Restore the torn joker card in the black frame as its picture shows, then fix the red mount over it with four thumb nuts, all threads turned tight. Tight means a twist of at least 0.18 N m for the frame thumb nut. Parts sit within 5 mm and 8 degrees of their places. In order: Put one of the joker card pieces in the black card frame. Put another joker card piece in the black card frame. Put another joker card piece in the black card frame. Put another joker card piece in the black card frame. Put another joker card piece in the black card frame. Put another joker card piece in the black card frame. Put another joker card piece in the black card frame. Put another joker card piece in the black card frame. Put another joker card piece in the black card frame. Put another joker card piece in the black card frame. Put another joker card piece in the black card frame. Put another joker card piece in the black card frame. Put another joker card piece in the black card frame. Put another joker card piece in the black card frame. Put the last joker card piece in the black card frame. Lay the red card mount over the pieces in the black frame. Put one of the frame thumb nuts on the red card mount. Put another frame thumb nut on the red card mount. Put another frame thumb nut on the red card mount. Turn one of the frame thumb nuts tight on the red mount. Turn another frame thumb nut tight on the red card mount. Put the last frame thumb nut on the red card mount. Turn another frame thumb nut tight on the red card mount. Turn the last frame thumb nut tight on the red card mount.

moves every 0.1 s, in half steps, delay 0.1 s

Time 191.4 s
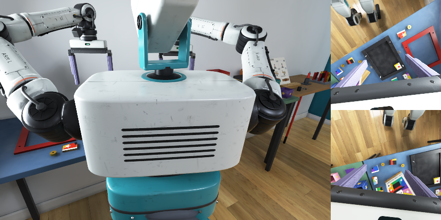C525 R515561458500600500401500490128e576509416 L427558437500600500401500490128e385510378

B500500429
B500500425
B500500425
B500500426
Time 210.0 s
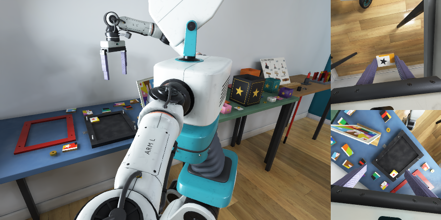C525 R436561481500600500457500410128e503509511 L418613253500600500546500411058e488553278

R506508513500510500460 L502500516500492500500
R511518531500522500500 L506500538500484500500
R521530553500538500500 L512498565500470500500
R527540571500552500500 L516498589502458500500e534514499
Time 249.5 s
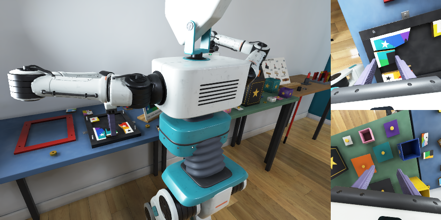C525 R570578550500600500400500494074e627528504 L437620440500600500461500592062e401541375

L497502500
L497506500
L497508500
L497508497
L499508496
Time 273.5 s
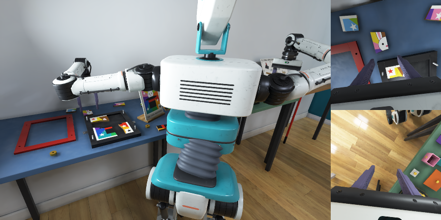C525 R660578490500600500422500562074e672528417 L388614490501600500586499551077e405556417

L461500518500408502500e497496524
L461500518500408502500e497494526
L461500518500408500500e496492530
L461500516500410500500e498496528
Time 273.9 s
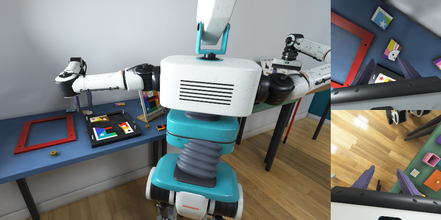C525 R660578490500600500422500563074e672528417 L380614494500600500533500594077e404556423

L461500516500410502500e498496530
L459500518500408502500e498490534
L459500516500408502500e498490536
L461500518500408502500e502492532
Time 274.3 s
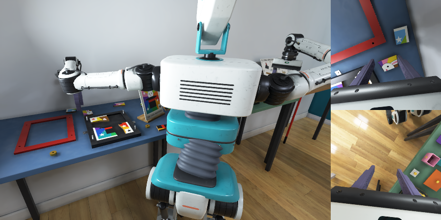C525 R660578490500600500422500563074e672528417 L371614498500600500465500594077e404554430

L461500518500408502500e502490538
L461500518500410500500
L461500516500410500500
L459500516500408502500
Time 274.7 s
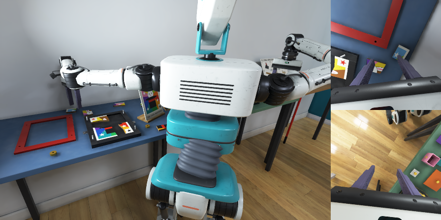C525 R660578490500600500422500563074e672528417 L363614501501600500413501549077e404551439

L461500518500410502500
L465504516500418502500
L471508512500432502500
L480522507500458502500
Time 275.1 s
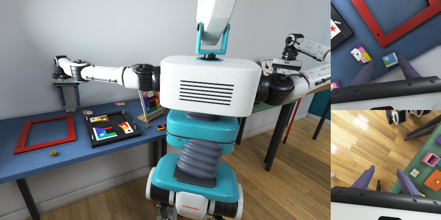C525 R660578490500600500422500563074e672528417 L354615505501600500401501485077e406548451

L490532503500482502500
L496524502
hold
hold
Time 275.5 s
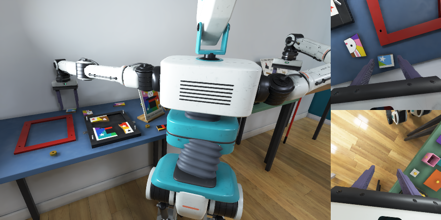C525 R660578490500600500422500563074e672528417 L352620506500600500406500465077e408548457

hold
L500512500500500500489
L500522500
L500526500
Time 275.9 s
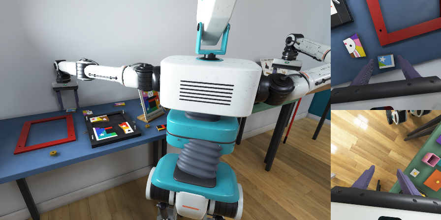C525 R660578490500600500422500563074e672528417 L352622506500600500406499465077e408548457

L500522500
L500512500
hold
L500500500
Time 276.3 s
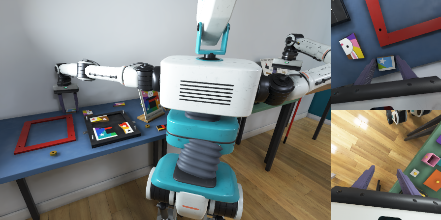C525 R660578490500600500422500563074e672528417 L352625506500600500406499465066e409549458

L498500500500500500484
hold
hold
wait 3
L502480500
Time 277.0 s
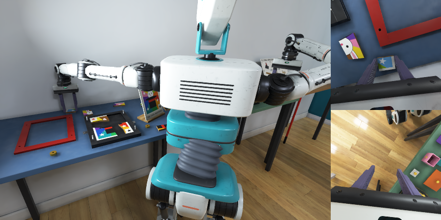C525 R660578490500600500422500563074e672528417 L352625506499600500406499465056e409549458

L504460500500502498500
L512446497500508498500
L526444493500514500500
L547462488500526500500
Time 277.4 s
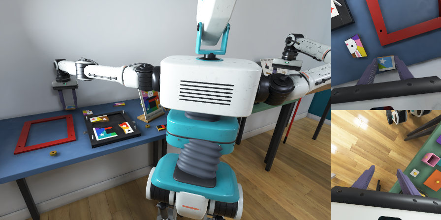C525 R660578490500600500422500563074e672528417 L353618506500600500405500468056e408548455

L565484485500536500500e484526423
L581498482500544498500e490532423
L593500479500550498500e494530430
L601502477498554498500e500522434
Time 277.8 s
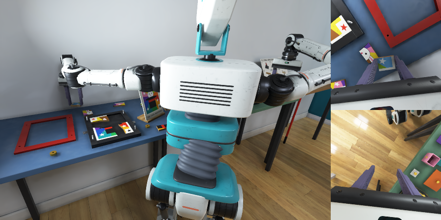C525 R660578490500600500422500563074e672528418 L366613503499600500400499492056e404552438

L603502476498556498500e501518446
L603502476498556496500e502516454
L603502476498556496500e504516460
L603502478498556496500
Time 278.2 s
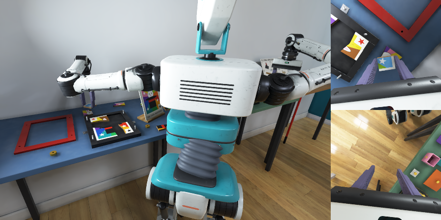C525 R660578490500600500422500563074e672528417 L387613498498600501405498533056e404557425

L603502478498556496500
L603502478498556498500e503506480
L603500476498556498500e503506488
L595506477498550498500e502506496
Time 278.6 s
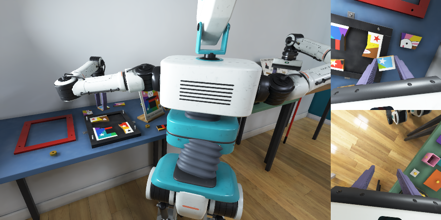C525 R660578490500600500422500563074e672528417 L409613493498600501427498568056e405559419

L579516480498542496500
L557526487498530496500
L528536494498516498500
L510534497
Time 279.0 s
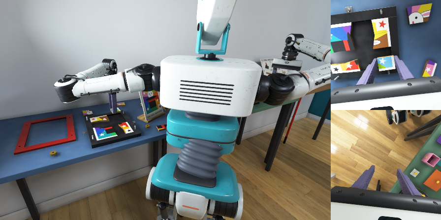C525 R660578490500600500422500563074e672528417 L426615489499600500451499587056e405559418

hold
L500504500
R500500500
L500500500
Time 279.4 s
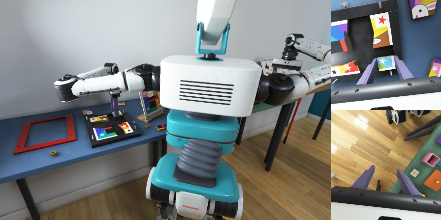C525 R660578490500600500422500563074e672528417 L427620489500600500453500588056e405559417

L500502500
L500504500
L500508502
L502508502
L502508504
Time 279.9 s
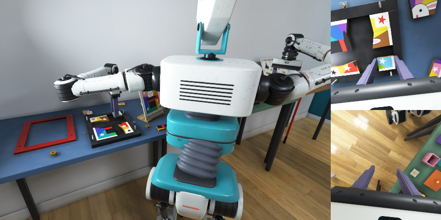C525 R660578490500600500422500563074e672528417 L427621489500600500453500588056e405558418

L502506506
L502504504
L502502502
hold
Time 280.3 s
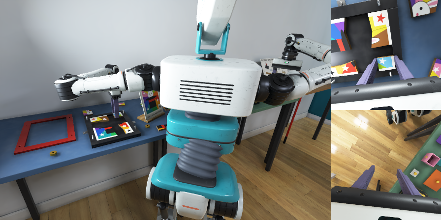C525 R660578490500600500422500563074e672528417 L427622490500600500453500588056e405558419

hold
L500500502500500500510
L500500502500500498508
hold
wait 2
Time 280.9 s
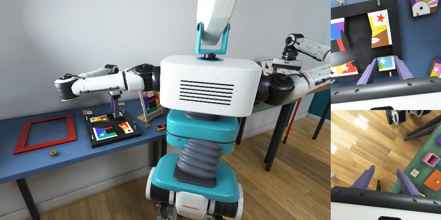C525 R660578490500600500422500563074e672528417 L427622490500600500453501588056e405558419

hold
hold
L500502500
hold
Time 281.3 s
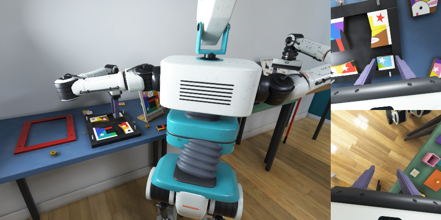C525 R660578490500600500422500563074e672528417 L427622490500600500453500588064e405558419

hold
L502480500
L506462506500502500506
L524462531500504500500e495494548
L545472561500506500500e493482584
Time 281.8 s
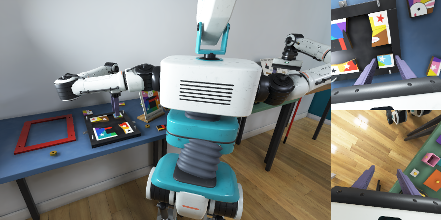C525 R660578490500600500422500563074e672528417 L428618491500600500454500589064e405558420

L563486586500510500500e498468612
L575496598500512500500
L578498604500512500500
L581500602500510500500
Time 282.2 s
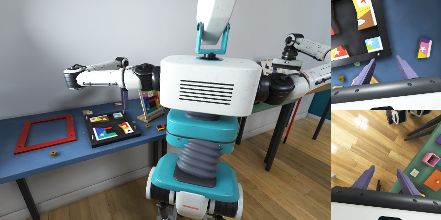C525 R660578490500600500422500563074e672528417 L441614508500600500460500592070e404551442

L582502605502510500500
L581502602502512500500
L573504594502512498500
L560508581502510498500
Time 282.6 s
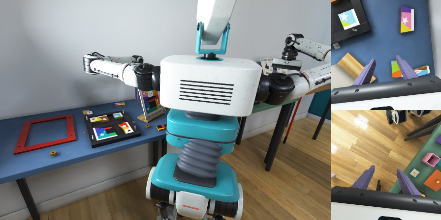C525 R660578490500600500422500563074e672528417 L458614530499600499468501595070e415542470

L537522552
L515532521
L502524504
L498508502
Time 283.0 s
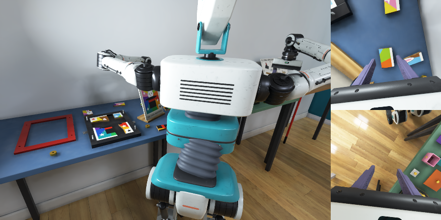C525 R660578490500600500422500563074e672528417 L468619542500600499472501596070e424541482

L500502502
hold
L500502500502500500489
L500512500
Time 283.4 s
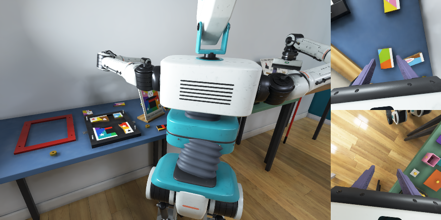C525 R660578490500600500422500563074e672528417 L468620542500600500472500596070e424541482

L498522500
L498526500
L500522502
L500512500
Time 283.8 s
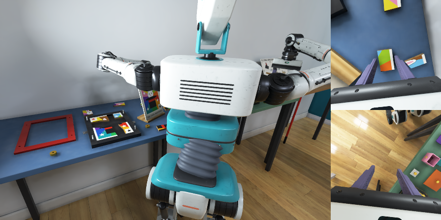C525 R660578490500600500422500563074e672528417 L467624542500600500472500596059e424543482

L500504500
hold
L500500500500500500484
hold
hold
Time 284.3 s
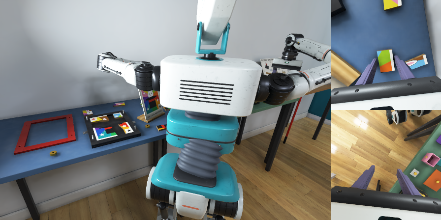C525 R660578490500600500422500563074e672528417 L467625542500600500472500596056e424543482

hold
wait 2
L500480500
L500460498500502500500e498482496
L495444490500506500500
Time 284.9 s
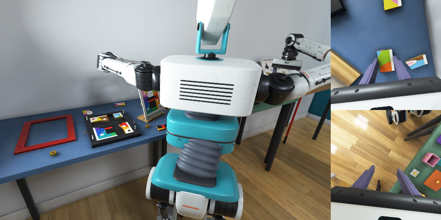C525 R660578490500600500422500563074e672528417 L467624542500600500472500596048e424543482

L487442477500514500500
L475460453498528500500
L462486428498542500500
L454498415498550500500
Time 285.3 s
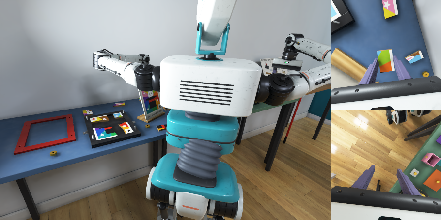C525 R660578490500600500422500563074e672528417 L464613537500600501484499599048e419540476

L451500411498552500500
L451500411498552500500
L451502411498554502500
L453502411498554502500
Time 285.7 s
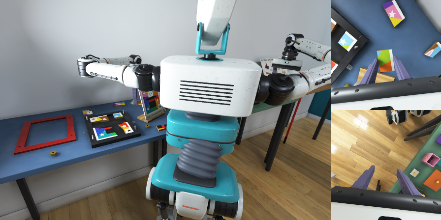C525 R660578490500600500422500563074e672528417 L454613518500600501522499597048e408546457

L453500409498552500500
L451500409498552500500e488546391
L451502411498554500500
L459502412498554500500
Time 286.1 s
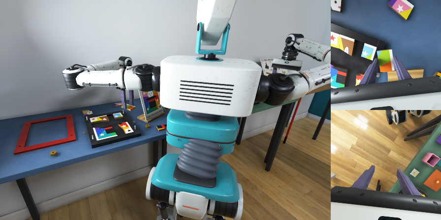C525 R660578490500600500422500563074e672528417 L443613498500600501559499581048e404554434

L465502414498552502500e512514396
L484508429500542502500e515500417
L503518448498530500500e513502447
L509530472498518500500
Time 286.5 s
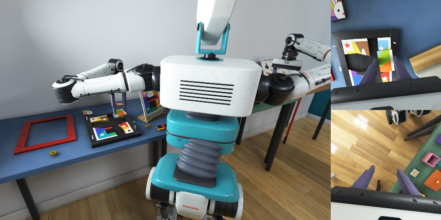C525 R660578489500600500422500563074e672528417 L436614480500600501584500554048e406559412

L505538490
L500526498
hold
hold
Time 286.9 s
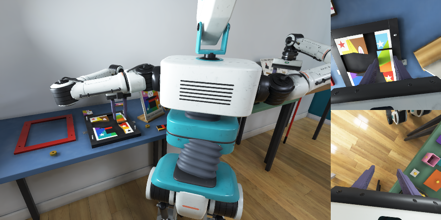C525 R660578490500600500422500563074e672528417 L437620476500600500588500547048e407559408

hold
L500500502502500500500
L500498502506500502500
L500498502508500504500
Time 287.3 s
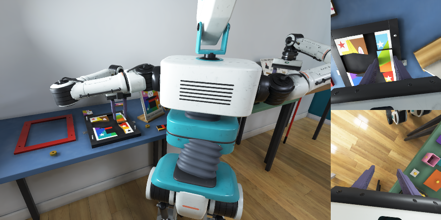C525 R660578490500600500422500563074e672528417 L437620477500600501588500547048e407559407

L500498502508500504500
L500502502506500504500
L498506500
L500508498
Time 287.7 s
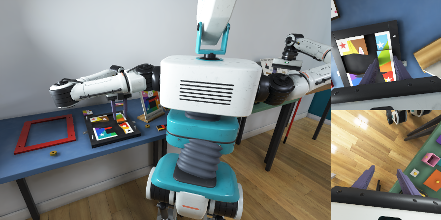C525 R660578490500600500422500563074e672528417 L437620477496600506588500547048e408559405

hold
L504500500
L504500500
L502502500498500500500
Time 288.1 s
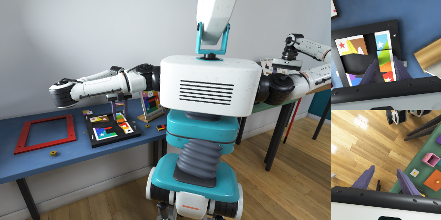C525 R660578490500600500422500563074e672528417 L438621477496600506588500547048e408559405

L502502500496500498500
L500504500496500496500
L500504500496500496500
L500504500494500498500
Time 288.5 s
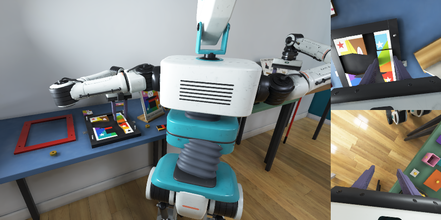C525 R660578490500600500422500563074e672528417 L438621477498600504588500547048e408559406

L500504500494500498500
L500504500496500498500
hold
hold
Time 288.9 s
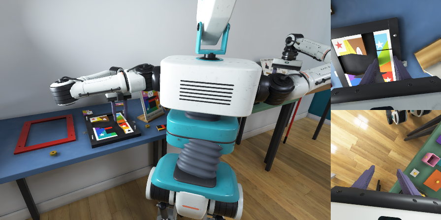C525 R660578490500600500422500563074e672528417 L438622477500600500588500547048e407558408

L500500500500500500510
L500500500500500500507
hold
hold
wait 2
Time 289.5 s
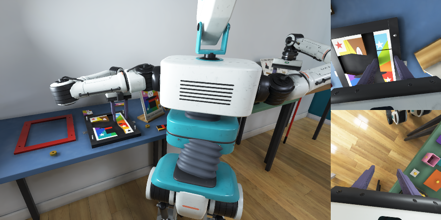C525 R660578490500600500422500563074e672528417 L438622477500600500588500547055e407558408

hold
hold
L500480502e500508504
L498464504500504500500
L491464518500518500500
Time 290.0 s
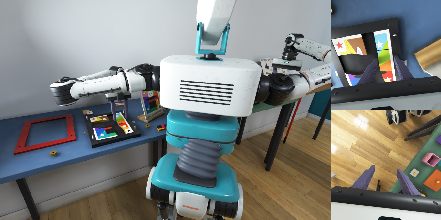C525 R660578490500600500422500563074e672528417 L438621477500600500588500547055e407559408

L482472533500534500500
L479484551498550500500
L484494565498564500500e486490565
L498500572500570500500
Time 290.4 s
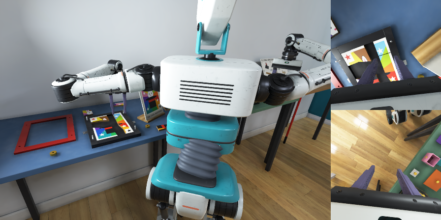C525 R660578490500600500422500563074e672528417 L435614484500600500597500524055e405557415

L514500575502572500500
L526500574502572500500
L530500574502572500500
L530500574502570500500
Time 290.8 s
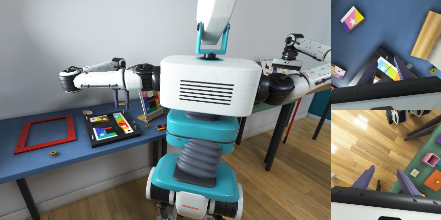C525 R660578490500600500422500563074e672528417 L437614500500600500596500471055e404553433

L532500574500570500500
L532500574500572500500
L530500574502572500500
L530500574502570500500
